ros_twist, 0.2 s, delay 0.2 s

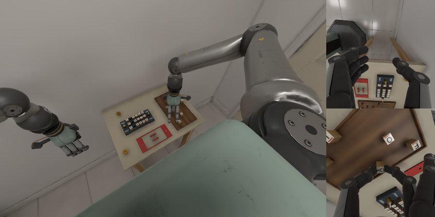R 450 -313 857, -5 2 -100, -85 52 5, 10, tips 0 -15 144, 23 91 138, 0 13 146, -23 93 137. L 472 199 948, 0 0 -100, 100 0 0, 52, tips 0 35 145, 23 -34 147, 0 -34 147, -23 -34 147. Base. Head -31 56. Camera 117 -38 1499, 48 -29 -83, -52 -85 0

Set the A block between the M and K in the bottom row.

right_twist: {linear: {x: 0.014, y: 0.110, z: 0.065}, angular: {x: 0.09, y: 0.04, z: 0.26}}
right_gripper: {position: 0.000}
right_thumb: {thumb_x: 0.000, thumb_y: 0.000, thumb_z: 0.000}
right_index: {index_x: 0.000, index_y: -0.018, index_z: 0.009}
right_middle: {middle_x: 0.000, middle_y: 0.000, middle_z: 0.000}
right_ring: {ring_x: 0.000, ring_y: -0.025, ring_z: 0.014}
left_twist: {linear: {x: -0.002, y: -0.001, z: 0.001}, angular: {x: 0.00, y: 0.00, z: 0.00}}
left_gripper: {position: 0.051}
left_thumb: {thumb_x: 0.000, thumb_y: 0.000, thumb_z: 0.000}
left_index: {index_x: 0.000, index_y: 0.000, index_z: 0.000}
left_middle: {middle_x: 0.000, middle_y: 0.000, middle_z: 0.000}
left_ring: {ring_x: 0.000, ring_y: 0.000, ring_z: 0.000}
cmd_vel: {linear: {x: 0.000, y: 0.000}, angular: {z: 0.00}}
head: {pan: 0.00, tilt: 0.00}
